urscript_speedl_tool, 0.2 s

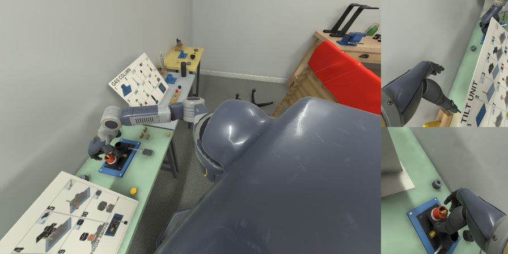R -379 538 270, 0 100 1, -96 1 -29, 36, tips 15 11 124, 15 82 125, 6 44 74, -10 41 64, -22 39 59. L -483 300 -177, 0 100 0, 61 0 -80, 96, tips 15 12 123, 21 -106 124, 4 -106 125, -13 -107 122, -28 -104 102. Base. Head -57 50. Camera 625, 0 77 64, 100 0 0

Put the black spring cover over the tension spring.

speedl(in_tool([-0.001, 0.001, -0.017, 0.00, 0.00, 0.00]), a=5) # right
rq_move(158) # right
set_thumb([0.000, 0.000, 0.000]) # right
set_index([0.000, 0.000, 0.000]) # right
set_middle([0.000, 0.000, 0.000]) # right
set_ring([0.000, 0.000, 0.005]) # right
set_little([0.000, 0.000, 0.000]) # right
speedl(in_tool([0.000, 0.000, 0.000, 0.00, 0.00, 0.00]), a=5) # left
rq_move(0) # left
set_thumb([0.000, 0.000, 0.000]) # left
set_index([0.000, 0.000, 0.000]) # left
set_middle([0.000, 0.000, 0.000]) # left
set_ring([0.000, 0.000, 0.000]) # left
set_little([0.000, 0.000, 0.000]) # left
set_base([0.000, 0.000, 0.00])
set_head([0.00, 0.00])
